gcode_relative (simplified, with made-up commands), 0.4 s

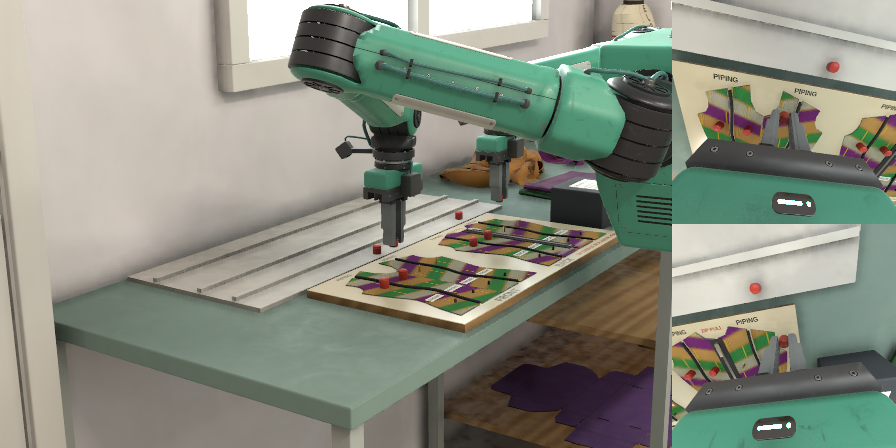R 478 -277 64, 0 -1 -100, -9 -100 1, 14. L 508 102 65, 1 1 -100, -9 -100 -1, 14. Base. Camera -311 1580 532, 52 -82 -25, -85 -53 -2

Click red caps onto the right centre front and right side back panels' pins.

T1 G91 G1 X-45.7 Y35.4 Z1.3 A0.0 B0.0 C0.0 S9.0
T2 G91 G1 X-46.0 Y10.9 Z0.3 A0.0 B0.0 C0.0 S9.0
